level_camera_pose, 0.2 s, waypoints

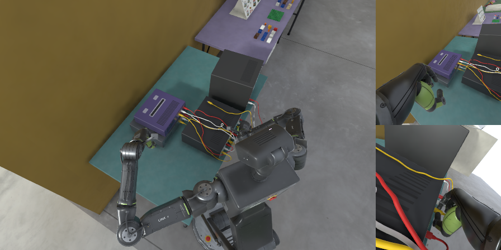R 345 1337 771, -9 94 34, 47 -26 84, 1, tips 17 35 107, 18 56 109, 7 46 63, -10 43 55, -22 42 51. L -171 973 490, 39 91 16, 38 0 -92, 11, tips 18 -29 106, 17 -65 107, 6 -43 74, -10 -40 66, -21 -39 60. Base. Camera 1391, 0 86 51, 100 0 0
R586834443491594534547474584001t500500500i500500500m500500500r500500500l500500500 L457743372539591516538500408011t500500500i500500500m500500500r500500500l500500500 B500500500

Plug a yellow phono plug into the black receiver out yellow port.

R585834444492593535553474581000t503518489i504482487m500500499 Lr500500499
